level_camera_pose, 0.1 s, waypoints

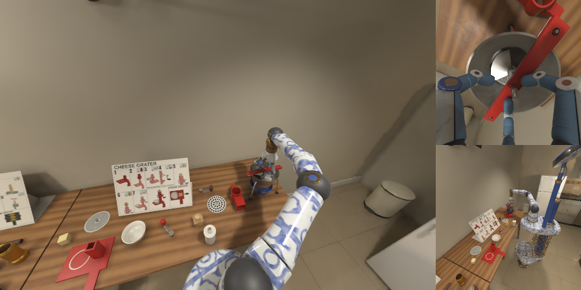R 290 628 635, 0 100 0, -26 0 97, 48, tips 0 -33 133, 27 16 133, -27 16 133. Base. Camera 823, 0 57 82, 100 0 0
R572657409500600500474500597048t500500500i500500500m500500500 B500500500

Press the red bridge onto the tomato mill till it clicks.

R573661407498600500475500597048 B500499500
